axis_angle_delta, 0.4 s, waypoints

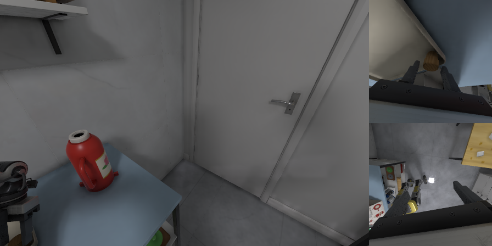R 345 -397 529, 0 0 -100, 0 -100 0, 110. L 154 559 51, -44 -17 -88, 36 -93 0, 54. Base. Head 16 31. Camera 126 25 565, 82 24 -52, 28 -96 0

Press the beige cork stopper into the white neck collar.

right position: 0.0 0.0 0.0
left position: 0.0 0.0 0.0; rotation: 0.61 -0.78 -0.12 0.2; gripper: 2.1
base: -0.1 0.0 0.0
head: -0.8 0.0
